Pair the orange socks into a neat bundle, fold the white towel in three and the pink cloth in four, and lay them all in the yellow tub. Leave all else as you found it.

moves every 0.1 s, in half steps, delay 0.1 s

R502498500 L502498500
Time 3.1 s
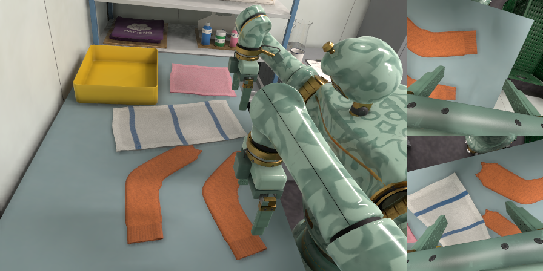C537 R539610451500600500510500400110e553581517 L536612349500600501509501400110e566576286

R502496500 L502494500
R504486501e506486499 L502486500e506484501
R504474501500500502500e512472500 L504474501500500502500e512470502
R506460499e516458499 L506460501e518456503
R506452499e517450497 L506452499e519450506
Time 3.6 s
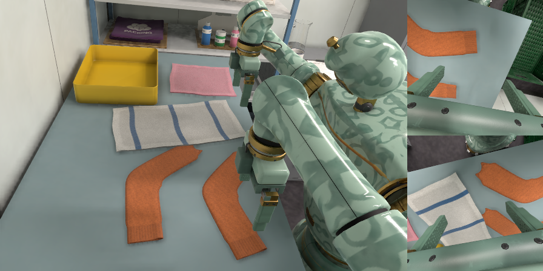C537 R540604451499600499510500400110e555576517 L536607349500600501509501400110e568570286

R502446500e519444495 L502444500e521444508
R500446500e519446495 L502446500e519446510
R502458500e515458497 L502458500e515456505
R502462500e513460498 L500462500e513460505
R500460500e514454499 L500458500e513456507
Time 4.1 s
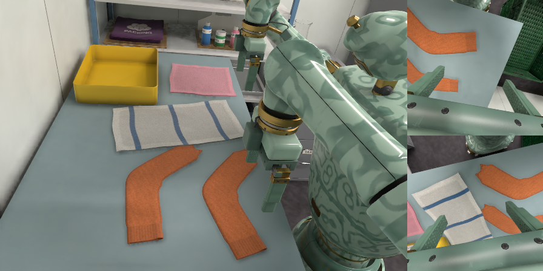C537 R540592451499600499510500400110e559563516 L536595349500600501509501400110e572557289

R502456500e517450497 L502454500e515452507
R502458500e515454497 L502458500e515454507
R500460498e511458496 L500462500e513458507
R498462498e511458496 L500464500e513458505
R500460500e513456498 L500460500e513456507
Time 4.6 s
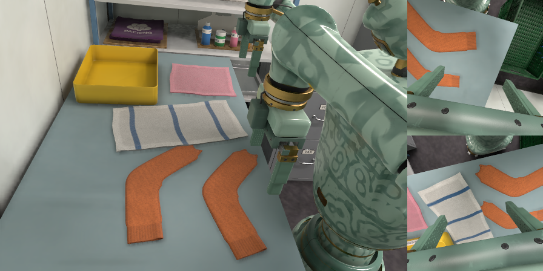C537 R540581451499600499510500400110e563551515 L536584349500600501510501400110e576545290

R502458500e514454499 L502458500e513456507
R502462500e513458498 L502460500e511458506
R500464500e511458498 L500462500e511458506
R500458500e511454496 L500458500e511454506
R500456500e513450496 L500456500e513452508
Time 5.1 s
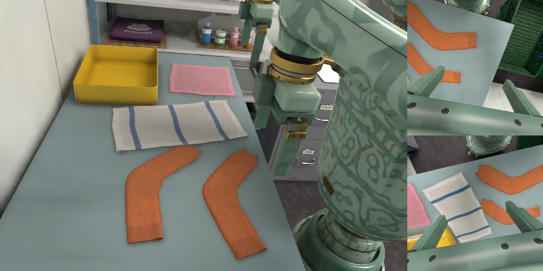C537 R540571451499600499510500400110e566540515 L536574349500600501509501400110e579533292

R500460500e511454496 L500460500e511454508
R500464500e509458496 L498466500e509458506
R498470500500500498500e509458498 L498470500500500500500e507460505
R498480500e506468499 L500480500e506470503
hold
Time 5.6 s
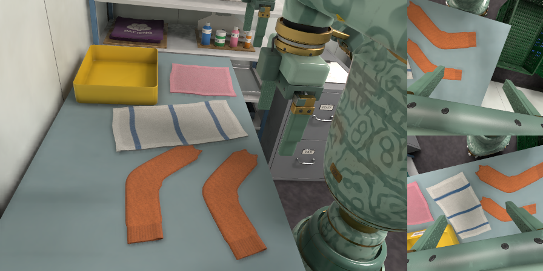C537 R539562451500600500510500400110e568529514 L536565349500600500509501400110e581523294

L498500500
hold
hold
L504496501500500500500
R504498499500502500460 L504498501500498500460
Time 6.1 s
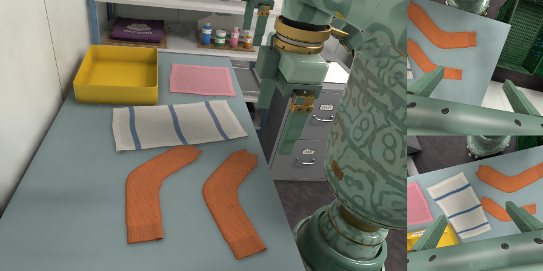C537 R539562451500600500510500400110e568528514 L536565349500600501509501400110e581523294

R505502495500512500460 L504502501500488500460
R508512489500528502460 L507512503500476500460
R515538483500550502463 L515538509500458500465
R522568478500570502500 L518566514500444502500
R523592474500580502500 L518592514500436502500
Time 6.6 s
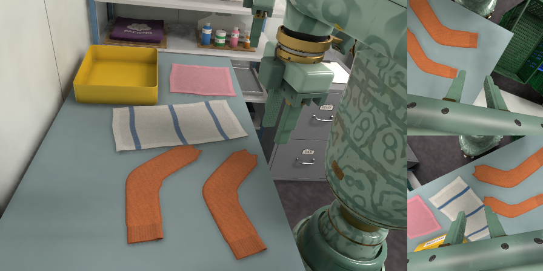C537 R542570448499600500476500403035e566533513 L538573351500600500537500407035e579527292

R524606472500582502500 L518606514500434502500
R526612472498582502500 L520612514502432502500
R526612472498582502500 L522612514502434502500
R526614472498582502500 L521612516500434502500
R526612470498582502500 L519610516500434502500
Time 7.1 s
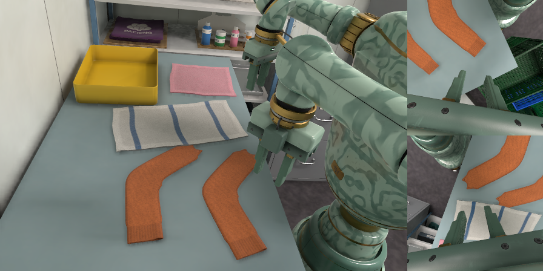C537 R548600441498600501418499443035e559551511 L543602355499600499583501444035e575545290

R526616472498584502500 L520612514501434504500
R526614472498582502500 L520612514501436504500
R526616470498582502500 L520612514502436502500
R524614472498582502500 L518610514502436502500
R521610473497580504500 L518606514503436505500
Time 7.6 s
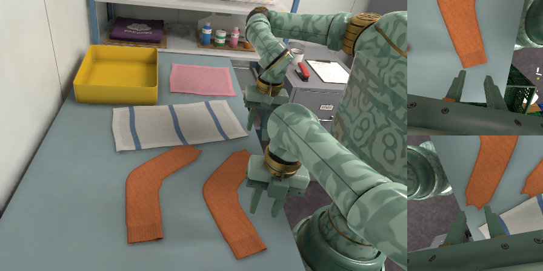C537 R554631433497600502401497514035e555574504 L548632359498600499600502499035e572565292

R521598475497572504500 L518596514503438505500
R518572481498556502500 L516568511501450504500
R510546488500538502500 L511542506500466502500
R505522495500518502500 L506518503500482502500
hold
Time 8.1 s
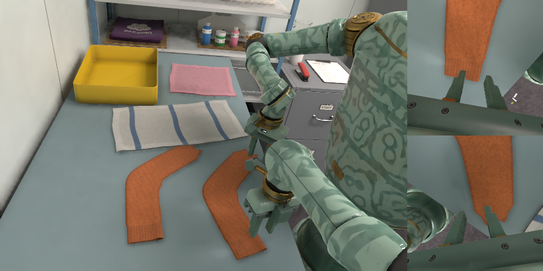C537 R557648429496600503416495554035e557588500 L552648361497600498593504536035e573577294

R500500500
R500500500500500500500
L500500500
hold
R498508502 L502510500
R493526507 L502530502
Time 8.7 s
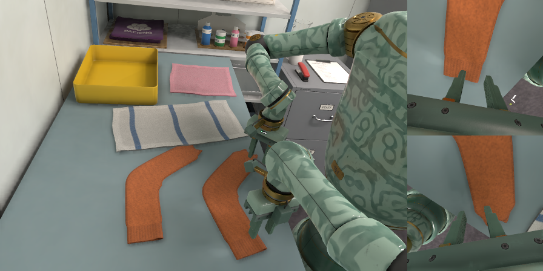C537 R557649429496600502416495555035e558589499 L552649361496600498593504537035e573578294

R491532506 L502536502
R493520505 L502522500
R498508502 L502508498
R502504500 L502504498
L500504500
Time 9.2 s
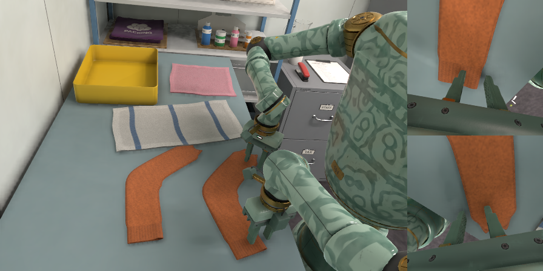C537 R555654430496600502416495554035e559591500 L552654361496600498593504537035e573581295

R500504500 L500504500
R500504500 L500504500
R500504500 L500504500
R500504500 L500504500
R500504500 L500504500
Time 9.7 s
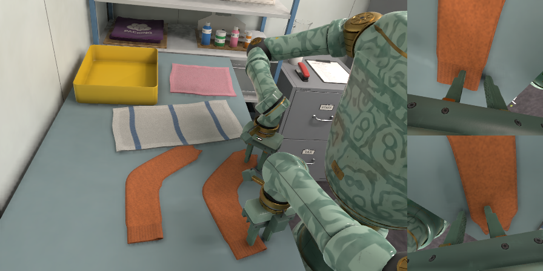C537 R555655430496600502416495554035e560591500 L552656361496600498593504537035e573582295

R502504500 L500506500
R502504500 L500506500
R500504500
hold
hold
hold
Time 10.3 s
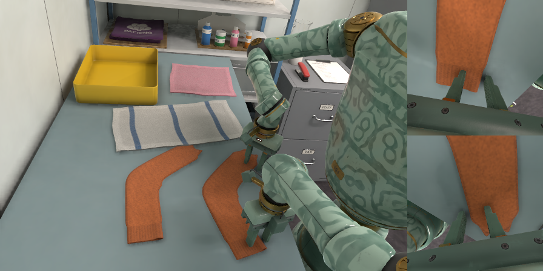C537 R555656430495600503416495555035e560592500 L552657361496600498593504537035e573582295

L500504500
R500504500
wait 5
R497504504500500500490 L496504499500500502489
R493504505500500502479e495492503 L491504496500500502479
R491504506502500502500e492486500 L489504496499500504500
R491504506503500505493e490486498 L489504494497500506493
R488506508503500505493e492486499 L487504493497500506493
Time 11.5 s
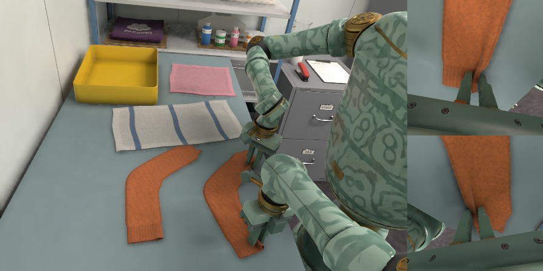C537 R554656431493600504417492554005e558589500 L550657361493600498593507536005e573582295

R490506508504500503500e494488499 L489506494497498504500
R493506507e496494499 L491506494499498504495
R493504503500500500495e498496502 L493504497500500502500
R491494504e495486503 L490492498
R485478503 L482476499500500498500
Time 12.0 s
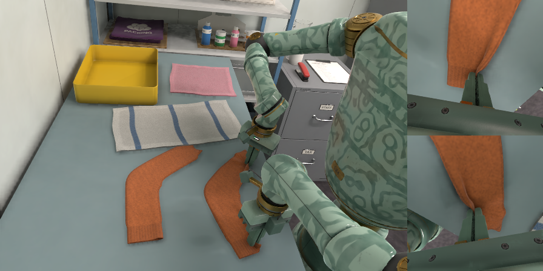C537 R552655432491600505417490554003e557586500 L548656360491600497593509537003e573581295

R475454503498500498500 L475452501501500496500
R469434504499500496500 L469432502501500496500
R462426505499500496500 L463422503501500496500
R456424506499500496500 L457420504501500494500
R448422507497500495500 L450418505503500494500
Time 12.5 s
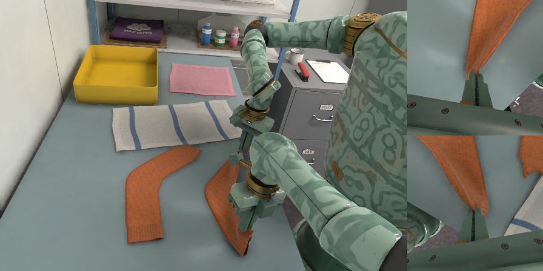C537 R544641433494600504417493555003e555578502 L540642360494600498593506537003e570574296

R442420505497500495500 L444418506503500494500
R438420507497500495500 L440420505503498494500
R438424505497500495500 L440422505501498494500
R452440505499500496500 L453438503501500494500
R469460502498500498500 L469458504
